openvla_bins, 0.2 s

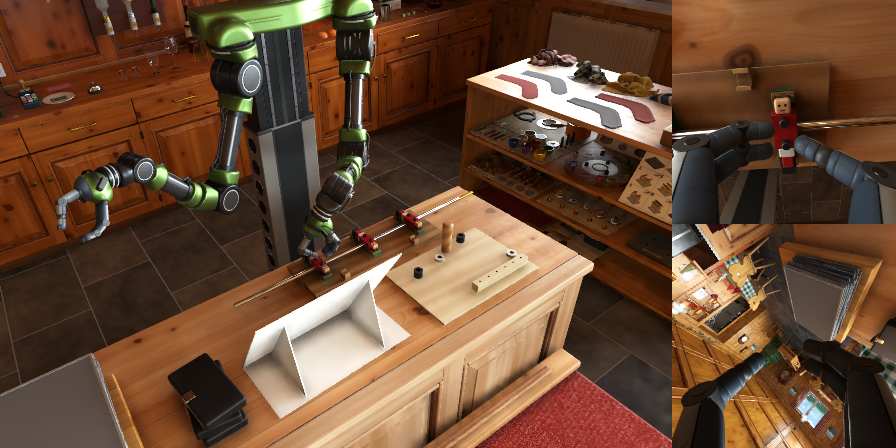R -607 13 1218, -18 86 -47, 65 46 61, 41, tips 0 -30 145, 12 29 147, -12 29 147. L -48 99 1609, 6 81 58, -91 28 -31, 19, tips 0 19 129, 12 -17 131, -12 -17 131. Base. Camera 1967, -6 -81 -58

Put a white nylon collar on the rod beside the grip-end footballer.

128 128 128 128 128 128 84 128 128 128 128 128 128 128 128 128 128 128 127 128 128 128 39 128 128 128 128 128 128 128 128 128 128 128 128
